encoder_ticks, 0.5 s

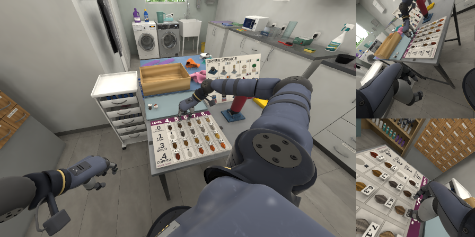R joints 84 88 -103 97 128 -52 -73, 436 -417 46, 4 6 -100, 48 88 7, 18, tips 15 24 125, 15 71 125, 6 43 74, -10 40 66, -22 39 60. L joints 91 46 -99 132 71 -45 21, 375 28 110, 2 -4 -100, -31 95 -5, 18, tips 15 -23 124, 15 -70 125, 6 -44 75, -10 -40 66, -22 -39 59. Torso joints 659. Base. Head -43 46. Camera 109 -56 551, 51 -47 -72, -68 -73 0
3007,3053,880,3154,3510,1461,1222,18,15,24,125,15,71,125,6,43,74,-10,40,66,-22,39,60,3079,2567,920,3551,2853,1533,2285,18,15,-23,124,15,-70,125,6,-44,75,-10,-40,66,-22,-39,59,659,0,0,2048,1557,2573

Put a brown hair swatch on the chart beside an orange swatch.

3011,3066,903,3196,3421,1542,1457,18,15,24,124,14,70,125,7,43,73,-10,40,66,-21,39,60,3078,2567,919,3550,2852,1534,2285,18,15,-24,124,15,-70,125,6,-43,74,-10,-40,66,-21,-39,60,659,0,0,2048,1557,2573
